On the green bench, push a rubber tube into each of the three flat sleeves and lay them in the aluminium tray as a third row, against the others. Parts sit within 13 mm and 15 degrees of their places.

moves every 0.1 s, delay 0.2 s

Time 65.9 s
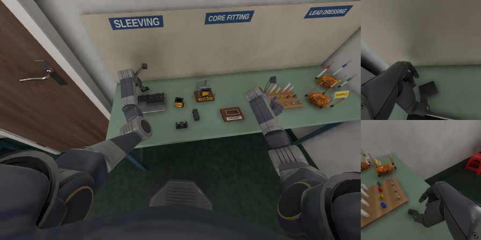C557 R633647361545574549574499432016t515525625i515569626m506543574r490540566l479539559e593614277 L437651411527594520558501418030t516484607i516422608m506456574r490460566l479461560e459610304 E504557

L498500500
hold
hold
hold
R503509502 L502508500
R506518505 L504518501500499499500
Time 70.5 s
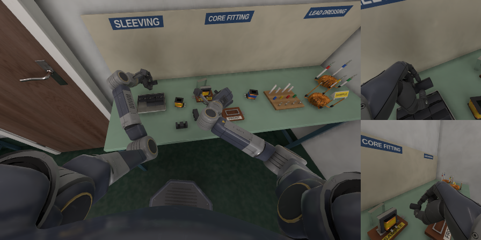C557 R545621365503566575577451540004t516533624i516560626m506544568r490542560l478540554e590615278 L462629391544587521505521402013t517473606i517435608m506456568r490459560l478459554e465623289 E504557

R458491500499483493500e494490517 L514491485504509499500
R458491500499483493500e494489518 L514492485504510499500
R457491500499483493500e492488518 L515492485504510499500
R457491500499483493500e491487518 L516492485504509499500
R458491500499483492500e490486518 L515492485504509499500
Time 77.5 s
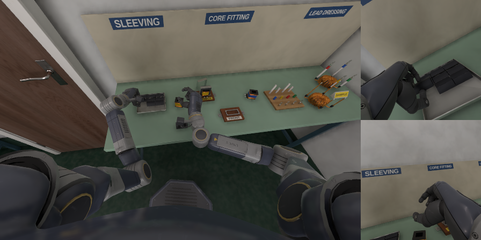C557 R503615357446537576546438563016t515525625i515568625m507544574r490540566l479539560e592615277 L440647376517594529512527405012t518473607i517435608m506456567r490459559l478459554e459633268 E504557

L500499499m500500501
Lr500500501
hold
L500498499
L501498499
hold
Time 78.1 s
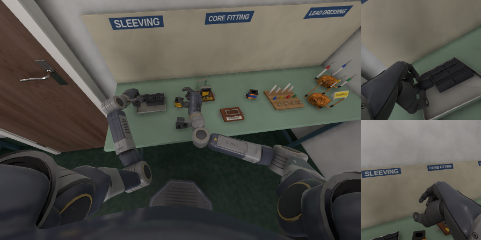C557 R503615357446537576546438563016t515525625i515568625m507544574r490540566l479539560e592615277 L440647376517594529512527404012t518473607i517435608m506456568r490459560l478459554e459633268 E504557

hold
hold
L499509501501500500500
L499518503
L499519503
L499517502
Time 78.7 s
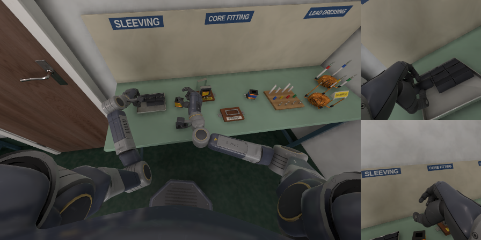C557 R503615357446537576546438563016t515525625i515568625m507544574r490540566l479539560e592615277 L440651376517594529512528405012t518473607i517435608m506456568r490459560l478459554e459634268 E504557

L499513501
L500508500
L500504499i500501500
L500502499t500501500i500499500
Lt500503500i500498500
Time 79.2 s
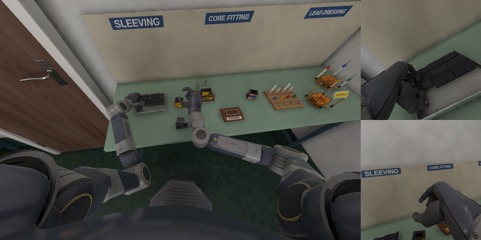C557 R503615357446537576546438563016t515525625i515568625m507544574r490540566l479539560e592615277 L440658377517594530512528405012t517473607i517435608m506456568r490459560l478459554e459634266 E504557

Lt500504501i500496500
Lt499505500i499496500
Lt499506500i499493499m500500503r500500502l500500502
Lt499503499i499496499m500500505r500502503
Lr500502503
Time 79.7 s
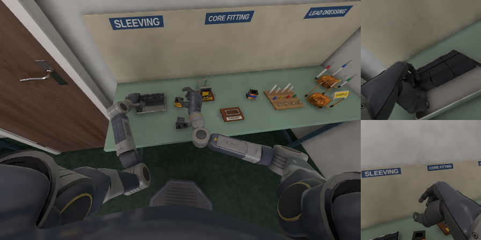C557 R503615357446537576546438563016t515525625i515568625m507544574r490540566l479539560e592615277 L440658377517594530512528405020t517478607i517430608m506456568r490459560l478460554e459634266 E504557

Lt500499500m500500503r500501503l500500502
L500495499t500499500
L500490499
L500486499m500500501r500499501l501501502
L499483499
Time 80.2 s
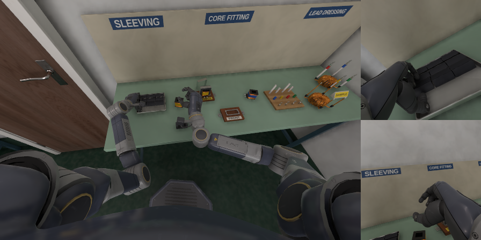C557 R503615357446537576546438563016t515525625i515568625m507544574r490540566l479539560e592615277 L440656377517594530512528405023t516480607i516427608m506456574r490460565l478460558e459634267 E504557

L496477498
L490470496
L480464493
L471462491t500503500i500496500e499491524
L463466489t499510508i499488511e496489527
